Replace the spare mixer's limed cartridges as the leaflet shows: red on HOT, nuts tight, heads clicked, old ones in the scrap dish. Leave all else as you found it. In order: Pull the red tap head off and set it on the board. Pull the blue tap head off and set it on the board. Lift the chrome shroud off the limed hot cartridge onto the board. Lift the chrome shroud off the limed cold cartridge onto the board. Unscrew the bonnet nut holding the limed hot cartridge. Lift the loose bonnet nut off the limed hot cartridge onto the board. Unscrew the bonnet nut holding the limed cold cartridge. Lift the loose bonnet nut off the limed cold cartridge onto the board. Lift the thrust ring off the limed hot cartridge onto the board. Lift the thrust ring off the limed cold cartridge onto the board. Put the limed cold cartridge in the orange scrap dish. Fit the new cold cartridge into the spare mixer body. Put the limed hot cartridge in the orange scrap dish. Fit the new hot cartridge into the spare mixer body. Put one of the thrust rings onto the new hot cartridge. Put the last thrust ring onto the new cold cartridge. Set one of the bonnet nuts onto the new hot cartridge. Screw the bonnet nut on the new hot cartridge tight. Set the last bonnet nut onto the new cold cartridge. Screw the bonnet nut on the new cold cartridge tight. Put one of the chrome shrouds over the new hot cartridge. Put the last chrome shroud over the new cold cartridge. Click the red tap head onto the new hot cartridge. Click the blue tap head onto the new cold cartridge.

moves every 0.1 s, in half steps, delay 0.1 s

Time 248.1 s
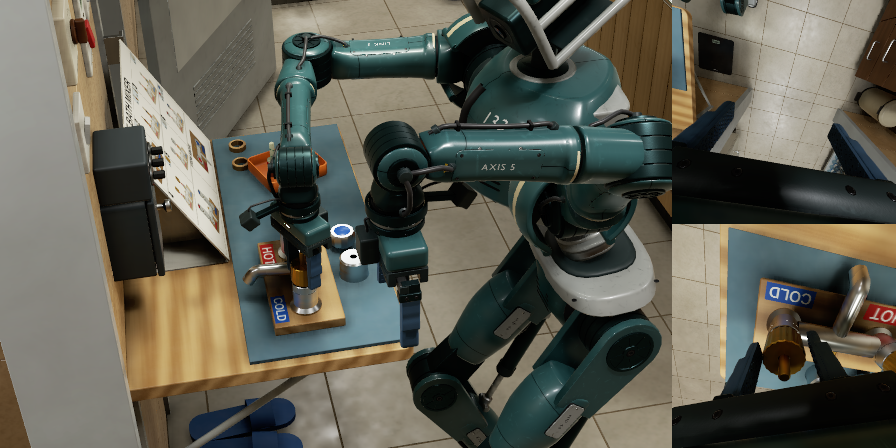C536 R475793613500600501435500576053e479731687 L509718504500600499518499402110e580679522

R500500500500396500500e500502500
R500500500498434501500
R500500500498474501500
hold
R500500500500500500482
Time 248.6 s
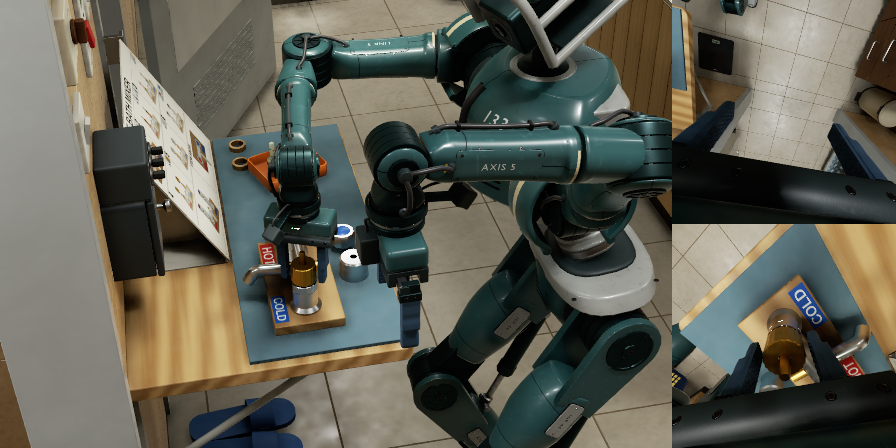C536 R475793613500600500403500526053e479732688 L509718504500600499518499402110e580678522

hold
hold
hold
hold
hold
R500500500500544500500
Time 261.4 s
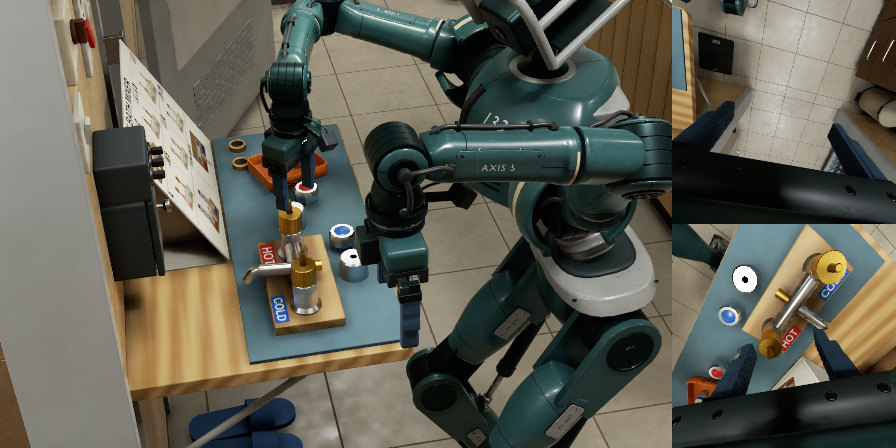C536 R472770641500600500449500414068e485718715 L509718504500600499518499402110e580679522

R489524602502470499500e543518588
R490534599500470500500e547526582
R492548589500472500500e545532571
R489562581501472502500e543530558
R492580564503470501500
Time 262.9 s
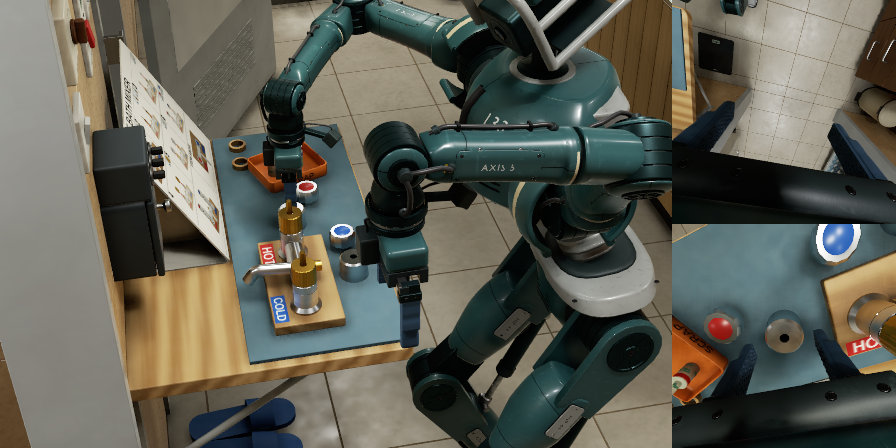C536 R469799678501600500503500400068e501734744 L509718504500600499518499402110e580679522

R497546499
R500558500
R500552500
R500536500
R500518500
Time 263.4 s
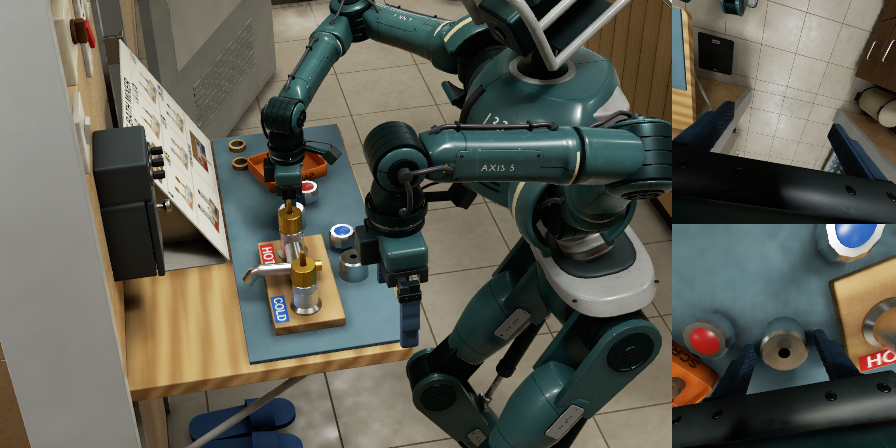C536 R468810678501600500503500400068e501738743 L509718504500600499518499402110e580679522

hold
hold
R500500500500500500460
R500500500500500500460
R500500500500500500460
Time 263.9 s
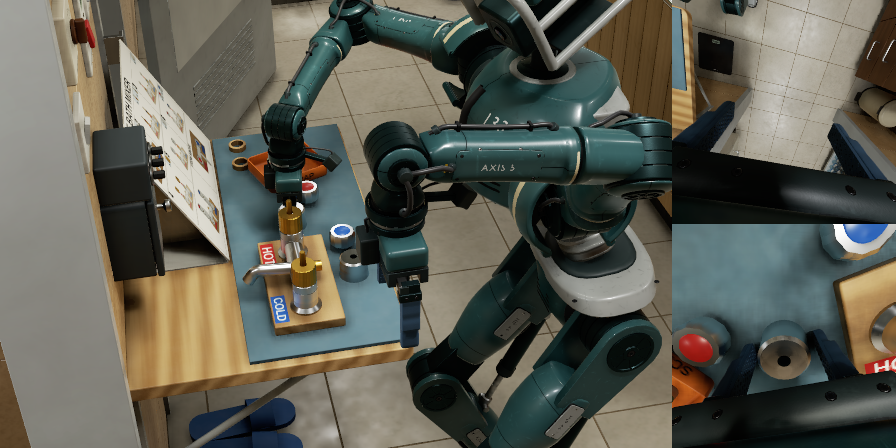C536 R468812678501600500503500400062e500739743 L509718504500600499518499402110e580679522

R500500500500500500460
R500500500500500500460
R500500500500500500490
R500500500500500500490
R500500500500500500490
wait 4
R500476500e503484505
R502450499e502472504
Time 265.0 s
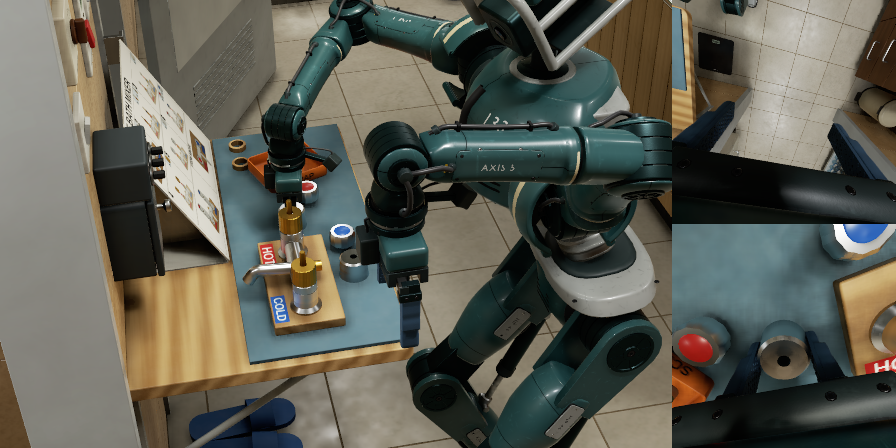C536 R468812678501600500503500400050e500739743 L509718504500600499518499402110e580679522

R500422496500498500500
R501408490500494500500
R502400478500492500500
R502400467500492500500
R502406449500492500500
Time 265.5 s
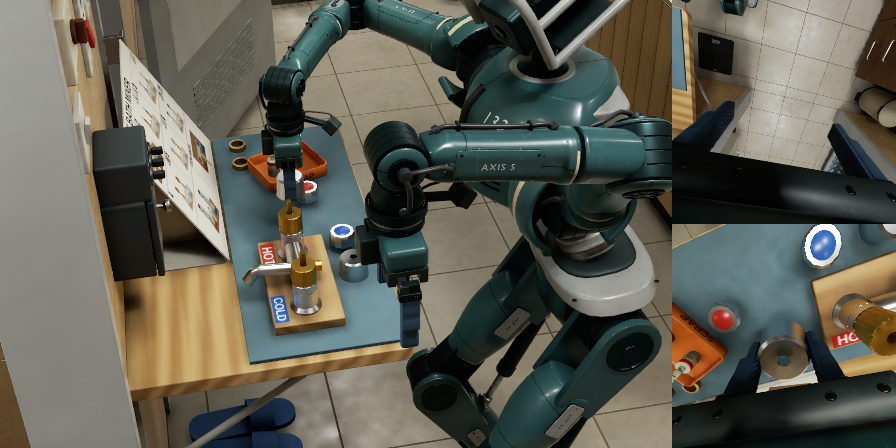C536 R468790674500600500507500400050e500731743 L509718504500600499518499402110e580679522

R500414434502492499500
R502432417502492499500e454460432
R502454408500492500500e454466425
R501492422500492500500e464488438
R500524445498494501500e474506453
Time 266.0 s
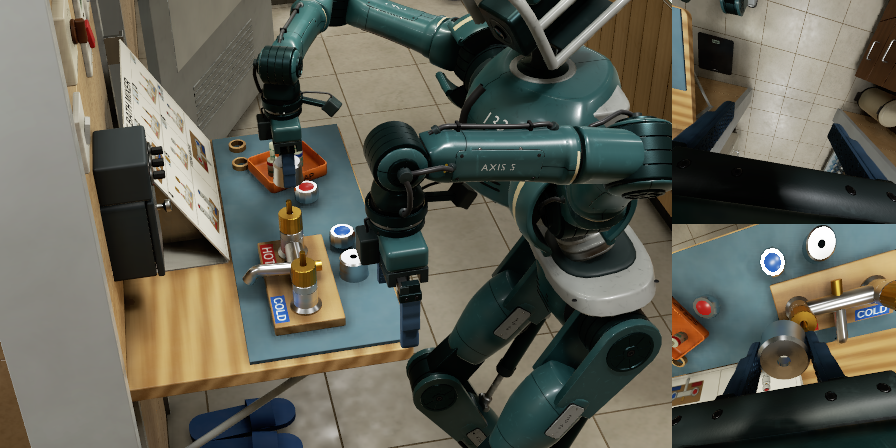C536 R469772655500600501515501401050e490722728 L509718504500600499518499402110e580679522

R501526472
hold
hold
R500500500
R498504501
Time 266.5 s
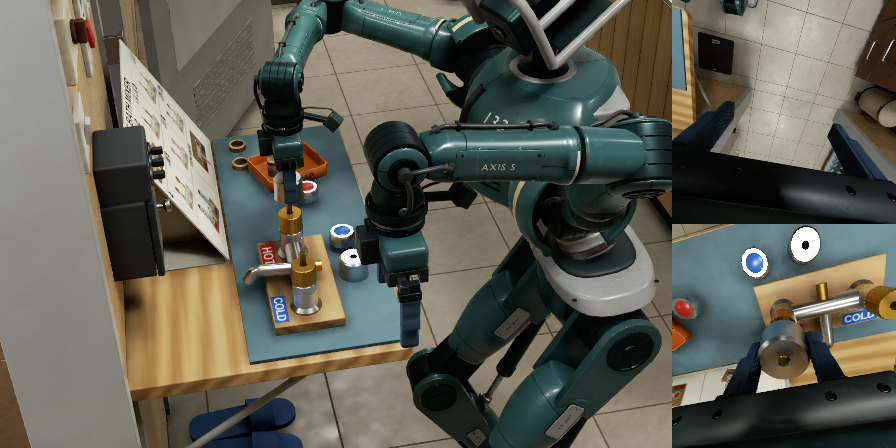C536 R469776650500600500516500401050e487722722 L509718504500600499518499402110e580679522

R498518501
R498532501
R498540501
R500538500
R500530500
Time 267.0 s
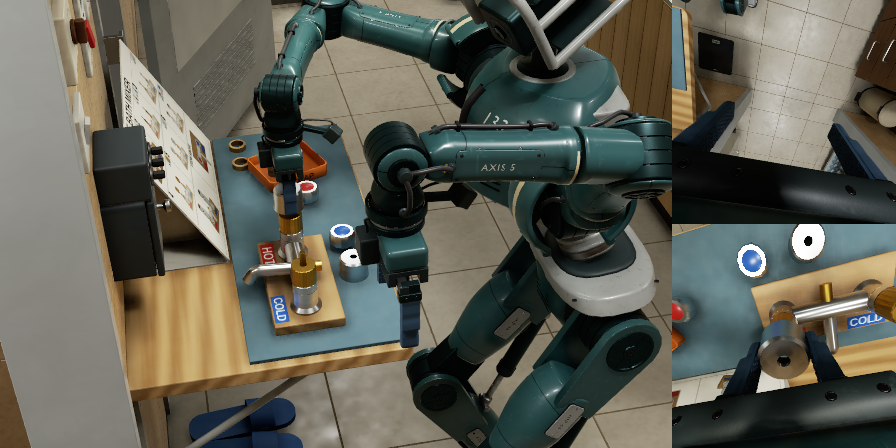C536 R469782650500600500516500401050e487725723 L509718504500600499518499402110e580679522

R500520500
R500510500
hold
hold
hold
R500512500
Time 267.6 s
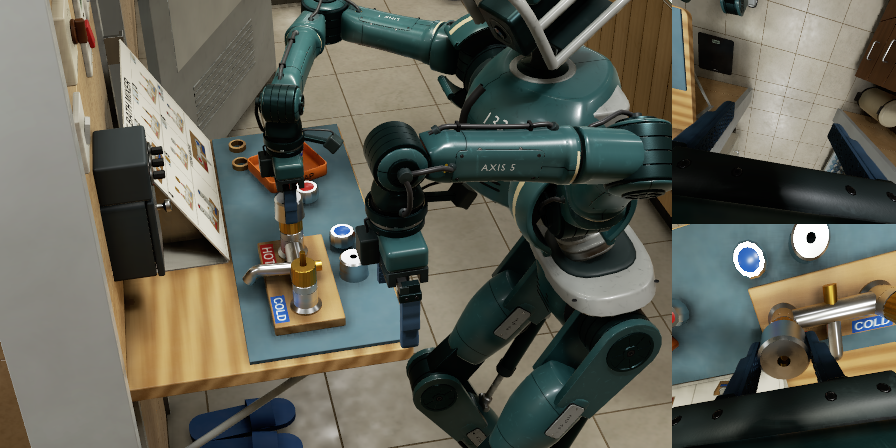C536 R469786650500600500516500401050e487728723 L509718504500600499518499402110e580679522

R500524500
R500532500
R499528498
R500522500
R500512500500500500513
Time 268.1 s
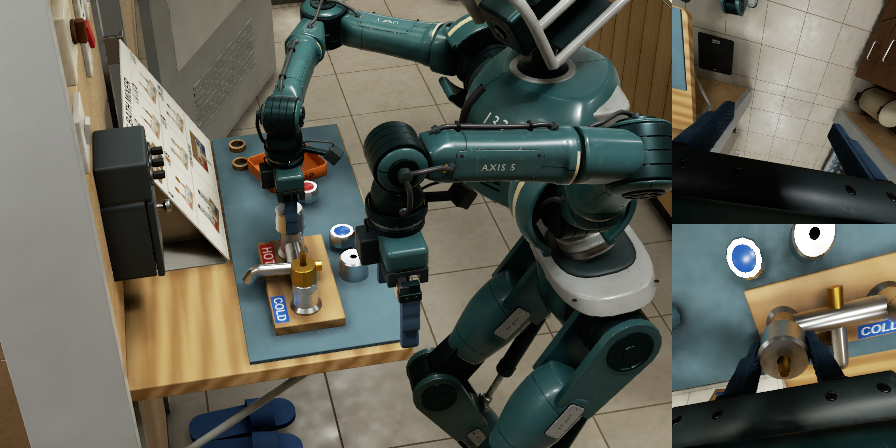C536 R469793650500600500516500401050e486730722 L509718504500600499518499402110e580679522

hold
R500502500
hold
hold
hold
R500484500
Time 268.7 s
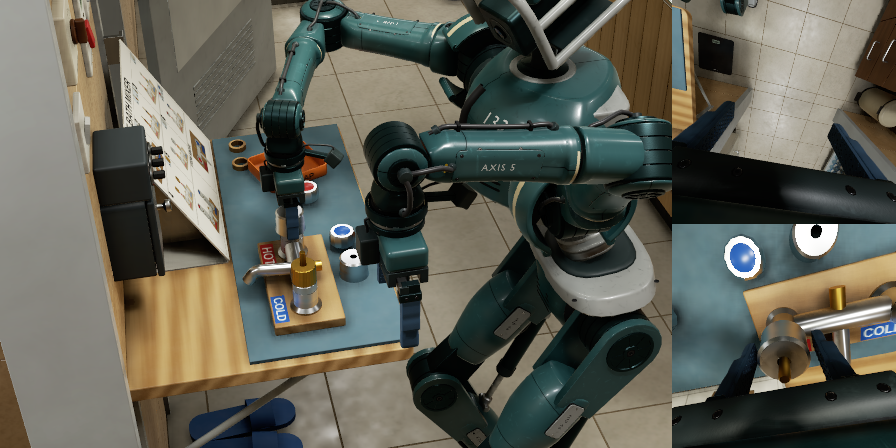C536 R469794650500600500516500401063e486731722 L509718504500600499518499402110e580679522

R500468500
R500454500e502472499
R500448500
R500444500
R504446498500498500505
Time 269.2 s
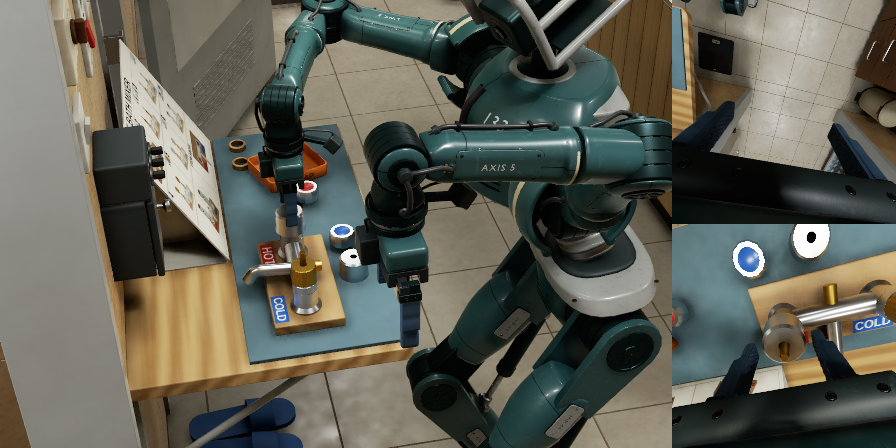C536 R469785650500600500516500401063e487727723 L509718504500600499518499402110e580679522

R525458491
R548472483
R566502475
R573528471
R572548472501500497500e488512477
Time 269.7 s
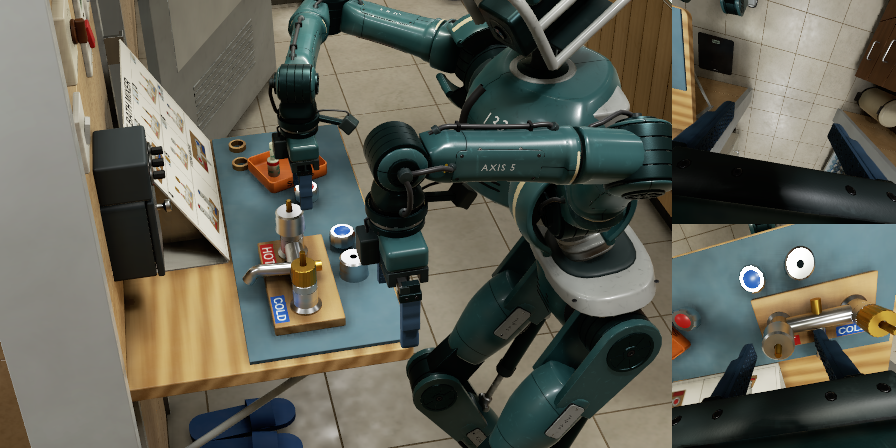C536 R477776647500600500517500401068e486723721 L509718504500600499518499402110e580679522

R564558476e487514473
R557568478e486526471
R549572482
R534566488
R519554492
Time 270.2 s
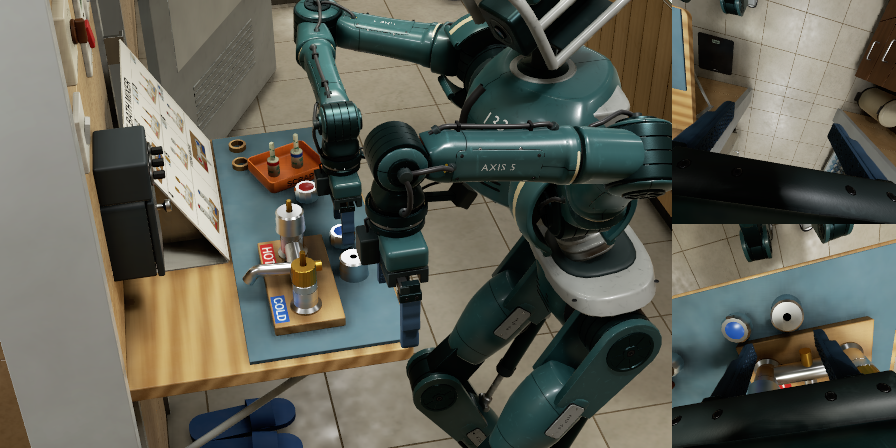C536 R494792640501600501517501402068e483728714 L509718504500600499518499402110e580679522

R507530496
R500510500
hold
R500500500
R500504500
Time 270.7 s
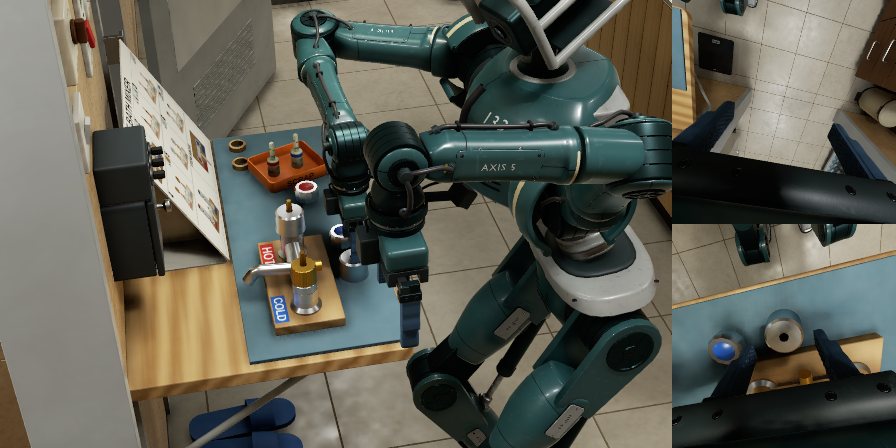C536 R496799639501600500517500402068e482733712 L509718504500600499518499402110e580679522

R500522500
R498544501
R500554500
R500552500
R500536500
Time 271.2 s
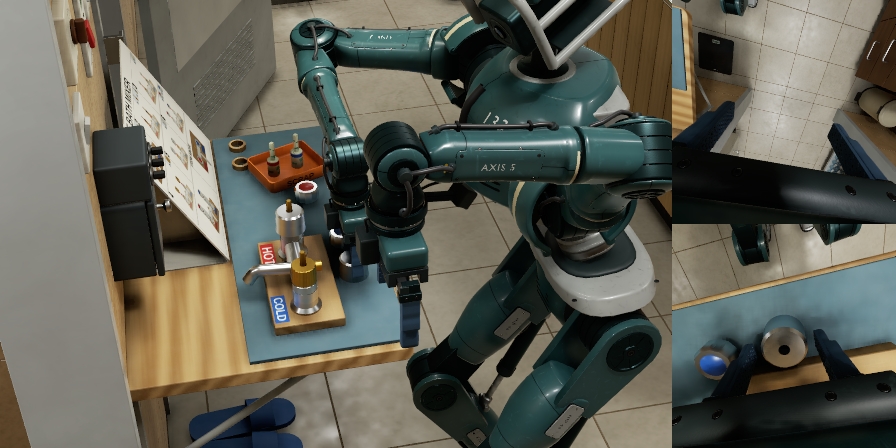C536 R496808640501600501517500402068e482737712 L509718504500600499518499402110e580679522

R500518500
hold
hold
R500500500500500500460
R500500500500500500460
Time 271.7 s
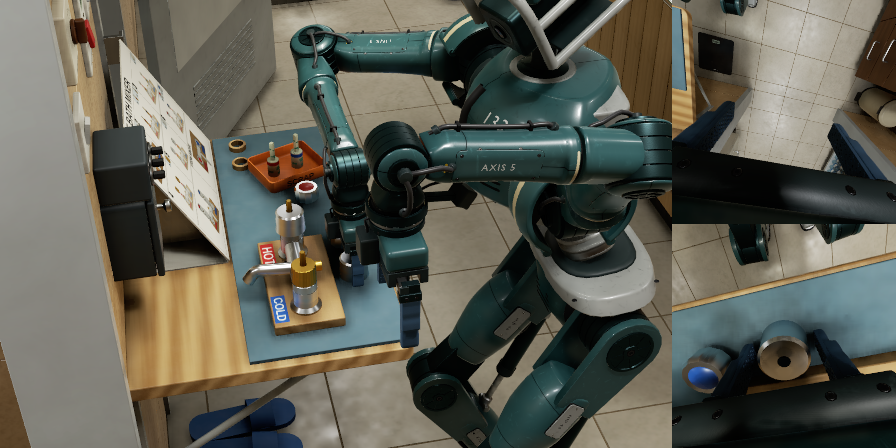C536 R496812640501600500517500402068e482740711 L509718504500600499518499402110e580679522

R500500500500500500460
R500500500500500500460
R500500500500500500490
R500500500500500500490
R500500500500500500490
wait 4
R500476500
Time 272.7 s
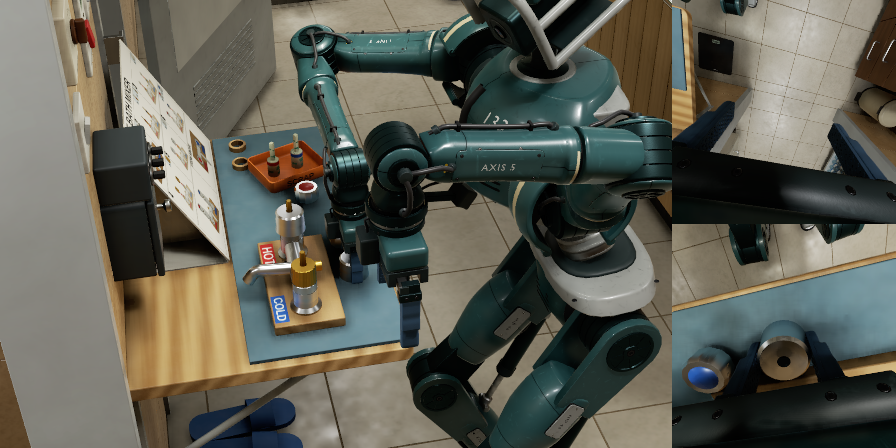C536 R496812640501600500517500402050e482740711 L509718504500600499518499402110e580679522

R500450500e499468503
R499428498e498456505
R495416496e501454502
R492410489e500450496
R486408483
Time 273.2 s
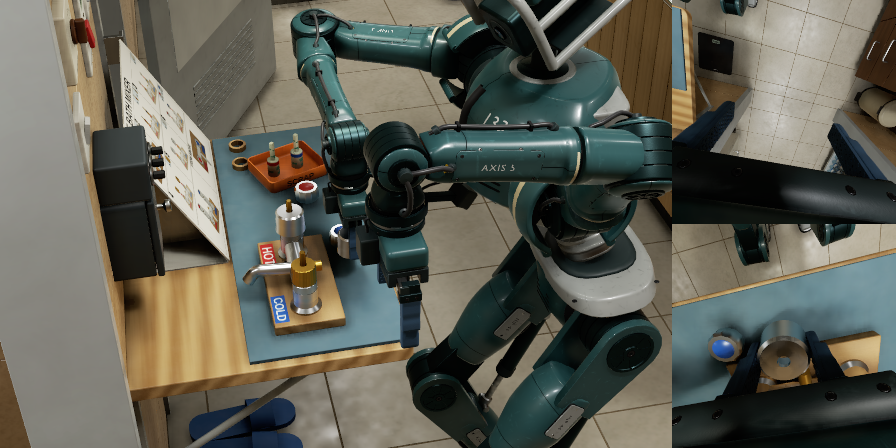C536 R495796639501600500517500401050e482732712 L509718504500600499518499402110e580679522

R477412471
R469420460
R459432445
R452450437
R444472430
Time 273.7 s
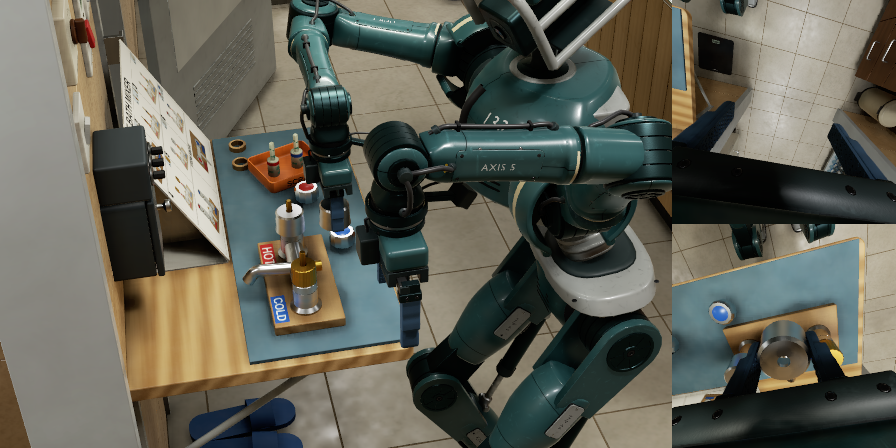C536 R487775628501600501517500401050e481721705 L509718504500600499518499402110e580679522

R442490427
R450510438
R463520454
R480518477
R493508492
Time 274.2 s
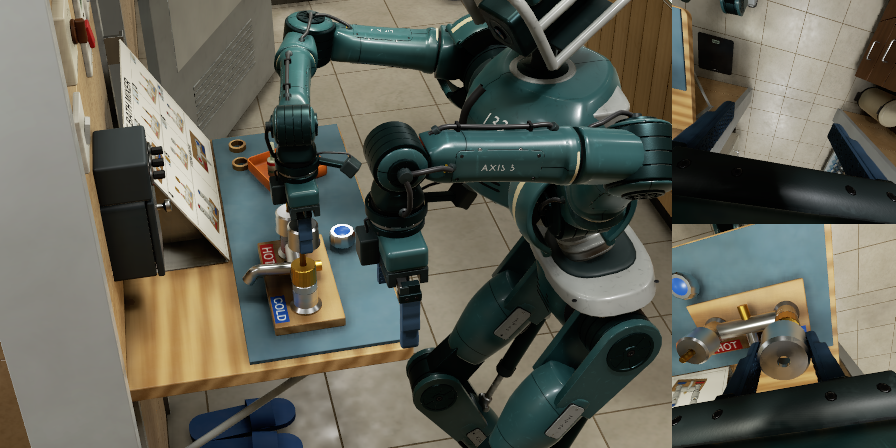C536 R475775613501600501517501402050e480721688 L509718504500600499518499402110e580679522

hold
hold
R500516500e500500500
R500534500
R500542500
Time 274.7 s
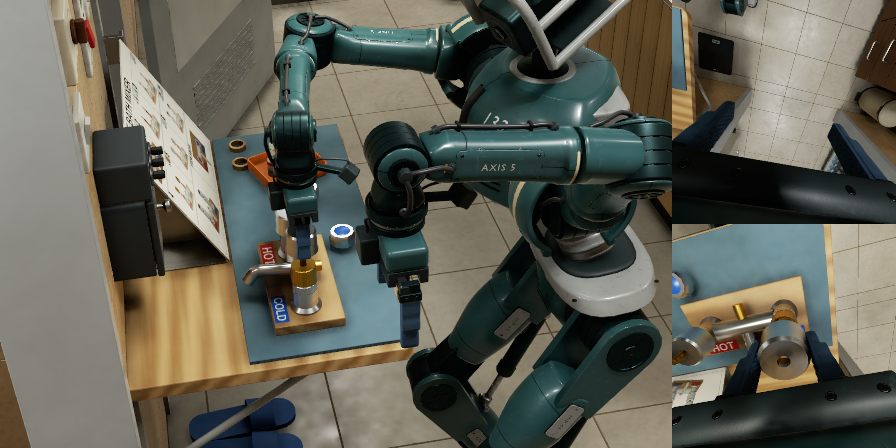C536 R475778613501600501517500401050e480722687 L509718504500600499518499402110e580679522

R500540500
R500530500
R500520500
R500510500
hold
